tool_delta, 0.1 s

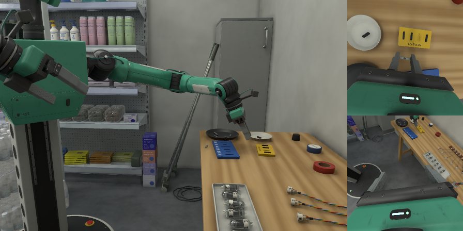R -241 91 597, 55 60 58, 82 -27 -51, 110. L 298 329 1044, 43 90 -13, -27 -1 -96, 30. Camera 381, 0 23 97, 100 0 0

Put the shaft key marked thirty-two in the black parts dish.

R500500500500500500500 L469455481504499493491
